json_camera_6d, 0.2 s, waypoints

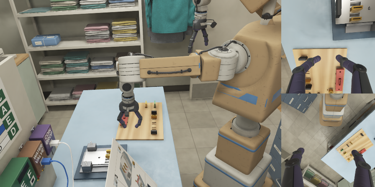R 306 -249 1167, 6 86 50, -74 37 -56, 126, tips 0 -74 146, 0 74 147. L -49 158 1089, 5 86 51, -100 3 5, 41, tips 0 29 146, 0 -28 146. Base. Camera 780, -5 -86 -50
{"right": {"position": [0.306, -0.249, 1.167], "rotation": [0.666, 0.342, -0.663, -0.744, 0.372, -0.556], "gripper": 0.126, "thumb": [0.000, -0.074, 0.146], "index": [0.000, 0.074, 0.147]}, "left": {"position": [-0.049, 0.158, 1.089], "rotation": [-0.030, 0.513, -0.858, -0.998, 0.028, 0.051], "gripper": 0.041, "thumb": [0.000, 0.029, 0.146], "index": [0.000, -0.028, 0.146]}, "base": [0.000, 0.000, 0.000]}

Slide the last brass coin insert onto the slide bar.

{"right": {"position": [0.305, -0.249, 1.167], "rotation": [0.666, 0.343, -0.663, -0.744, 0.370, -0.556], "gripper": 0.126, "thumb": [0.000, -0.074, 0.146], "index": [0.000, 0.074, 0.147]}, "left": {"position": [-0.018, 0.136, 1.125], "rotation": [-0.036, 0.518, -0.855, -0.998, 0.032, 0.061], "gripper": 0.041, "thumb": [0.000, 0.029, 0.146], "index": [0.000, -0.028, 0.146]}, "base": [0.000, 0.000, 0.000]}
